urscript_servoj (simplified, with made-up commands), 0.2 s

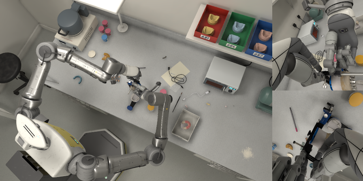R joints 47 47 -24 87 -77 83 -54, 621 -107 266, 0 100 -5, 0 -5 -100, 0, tips 18 41 122, 20 60 123, 7 49 67, -11 47 60. L joints 112 37 -99 101 84 -37 46, 655 -103 281, 3 1 -100, -64 77 -2, 0, tips 16 -38 135, 17 -62 137, 7 -47 80, -11 -44 71. Torso joints 751. Base. Camera 359 -541 1599, 17 28 -95, 61 -78 -12
right: servoj([0.8220, 0.8152, -0.4255, 1.5159, -1.3403, 1.4518, -0.9429])
right: rq_move(255)
right: set_thumb([0.018, 0.041, 0.122])
right: set_index([0.020, 0.060, 0.123])
right: set_middle([0.007, 0.049, 0.067])
right: set_ring([-0.011, 0.047, 0.060])
left: servoj([1.9604, 0.6531, -1.7353, 1.7699, 1.4627, -0.6533, 0.8011])
left: rq_move(255)
left: set_thumb([0.016, -0.038, 0.135])
left: set_index([0.017, -0.062, 0.137])
left: set_middle([0.007, -0.047, 0.080])
left: set_ring([-0.011, -0.044, 0.071])
set_torso([0.751])
set_base([0.000, 0.000, 0.0000])

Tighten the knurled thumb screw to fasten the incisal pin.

right: servoj([0.8227, 0.8135, -0.4275, 1.5128, -1.3438, 1.4509, -0.9456])
right: set_thumb([0.028, 0.060, 0.113])
right: set_index([0.023, 0.045, 0.115])
left: servoj([1.8506, 0.6518, -1.5603, 1.6623, 1.7610, -0.7177, 0.1869])
left: set_thumb([0.018, -0.053, 0.129])
left: set_index([0.020, -0.047, 0.130])
left: set_middle([0.007, -0.047, 0.076])
left: set_ring([-0.011, -0.044, 0.068])
